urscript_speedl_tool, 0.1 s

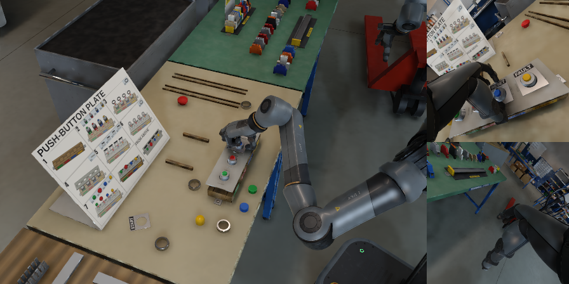R 664 839 1353, 0 100 0, 12 0 99, 96, tips 17 -13 122, 29 106 123, 6 107 125, -18 107 121. L 77 927 911, 0 100 0, 97 0 -25, 33, tips 17 -13 110, 27 -80 111, 6 -45 63, -14 -43 57. Base. Camera 991, 0 71 71, 100 0 0

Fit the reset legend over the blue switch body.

speedl(in_tool([0.000, 0.000, 0.000, 0.00, 0.00, 0.00]), a=5) # right
rq_move(0) # right
set_thumb([0.000, 0.000, 0.000]) # right
set_index([0.000, 0.000, 0.000]) # right
set_middle([0.000, 0.000, 0.000]) # right
set_ring([0.000, 0.000, 0.000]) # right
speedl(in_tool([0.002, 0.004, 0.013, 0.00, 0.00, 0.00]), a=5) # left
rq_move(209) # left
set_thumb([0.000, 0.000, 0.000]) # left
set_index([0.000, 0.000, 0.000]) # left
set_middle([0.000, 0.000, 0.000]) # left
set_ring([0.000, 0.000, 0.000]) # left
set_base([0.000, 0.000, 0.00])
